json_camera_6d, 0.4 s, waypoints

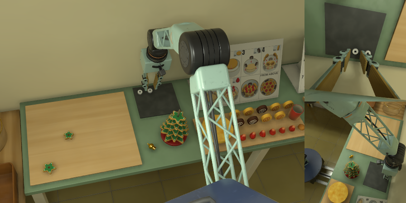R -7 -79 1770, -11 50 86, -97 15 -21, 35. Base. Camera 1424, 8 -60 -80
{"arm": {"position": [-0.007, -0.079, 1.770], "rotation": [0.237, 0.850, -0.470, -0.966, 0.154, -0.210], "gripper": 0.035}, "base": [0.000, 0.000, 0.000]}

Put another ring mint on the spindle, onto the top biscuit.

{"arm": {"position": [-0.010, -0.066, 1.790], "rotation": [0.236, 0.854, -0.463, -0.966, 0.153, -0.210], "gripper": 0.035}, "base": [0.000, 0.000, 0.000]}
